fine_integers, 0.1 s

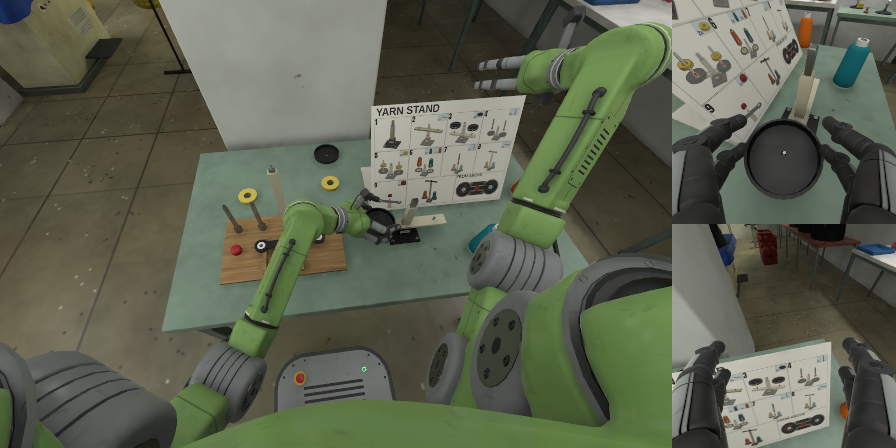R 621 -469 358, 83 -18 -53, -21 -98 0, 126, tips 18 -74 147, 18 74 147, -18 74 147, -18 -74 147. L 467 -178 89, 29 -80 -53, -94 -34 0, 83, tips 18 50 147, 18 -49 146, -18 -50 146, -18 50 147. Base. Camera 101 -10 666, 53 -6 -85, -12 -99 0
62106,-46939,35836,26468,-2790,14670,12610,1842,-7394,14663,1842,7375,14669,-1842,7379,14668,-1842,-7383,14666,46719,-17819,8864,19240,-13469,10672,8341,1849,4997,14662,1842,-4944,14637,-1842,-5030,14638,-1842,5027,14657,0,0,0

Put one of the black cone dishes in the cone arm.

62094,-46940,35847,26487,-2800,14657,12610,1842,-7381,14668,1842,7362,14675,-1842,7362,14675,-1842,-7362,14674,46722,-17794,8386,19249,-13455,10670,8353,1849,4961,14659,1842,-4978,14636,-1842,-1034,14031,-1842,1114,14128,-7,11,2
